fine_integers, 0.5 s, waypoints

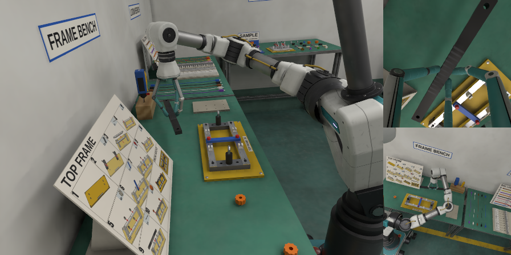R 625 -253 104, 1 0 -100, -95 -31 0, 23, tips 0 -22 199, 13 10 197, -12 10 198. Base. Camera 447 649 510, 11 -88 -46, -99 -8 -7
62511,-25300,10357,-25377,18484,-76,2312,0,-2181,19872,1251,1035,19738,-1200,1031,19764,0,0,0

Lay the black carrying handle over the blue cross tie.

45740,-19189,10621,-23677,20624,-11,797,0,-1069,19567,748,360,19489,-594,244,19486,-14,7,-2
